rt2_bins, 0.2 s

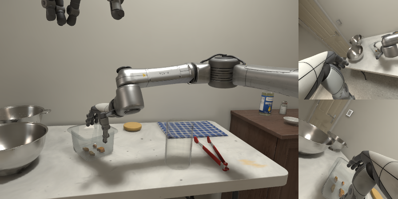R 824 -157 123, 37 -8 -93, 91 -19 38, 88, tips 10 -1 134, 25 102 136, 6 104 135, -11 104 131. L 528 108 469, 0 0 -100, -100 0 0, 104, tips 9 10 133, 25 -112 135, 6 -113 135, -11 -113 131. Camera 265 336 414, 54 -81 -22, -83 -56 3

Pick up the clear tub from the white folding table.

0 130 128 103 128 128 128 77 129 134 128 128 125 128 128 123 128 128 123 128 128 128 128 128 128 128 0 128 128 128 128 128 128 128 128 128 128 128 128
